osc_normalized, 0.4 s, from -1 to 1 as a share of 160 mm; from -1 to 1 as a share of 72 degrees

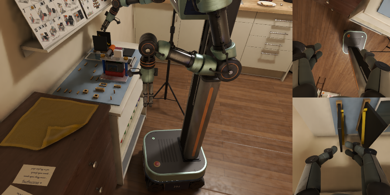R 503 -659 170, 51 -14 -85, 27 96 0, 18, tips 0 -19 146, 12 17 146, -12 17 146. L 253 251 222, 0 0 -100, 0 -100 0, 100, tips 0 60 146, 12 -58 147, -12 -58 147. Base. Camera 330 958 789, -8 -77 -63, -100 9 2

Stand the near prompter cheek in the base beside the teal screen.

[0.025, -0.014, -0.141, -0.006, -0.002, 0.000, 0.79, 0.000, 0.024, -0.004, 0.000, -0.027, -0.001, 0.000, -0.026, -0.001, 0.000, 0.000, 0.000, 0.000, 0.000, 0.000, -0.59, 0.000, 0.000, 0.000, 0.000, 0.000, 0.000, 0.000, 0.000, 0.000, 0.000, 0.000, 0.000]
